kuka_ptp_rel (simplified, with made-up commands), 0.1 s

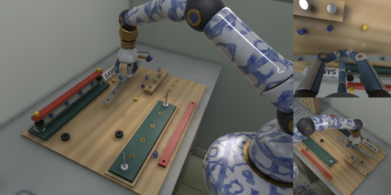R joints 13 56 -11 60 10 65 -92, 635 -191 69, 0 0 -100, 37 93 0, 11, tips 0 -5 145, 5 3 146, -26 15 146. Torso joints 545. Base. Camera 246 485 564, 32 -73 -61, -89 -44 6

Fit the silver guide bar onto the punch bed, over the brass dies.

PTP_REL {A1 -1.31, A2 -3.28, A3 -0.26, A4 4.66, A5 -0.30, A6 -1.33, A7 1.05}
GRIP(29.4)
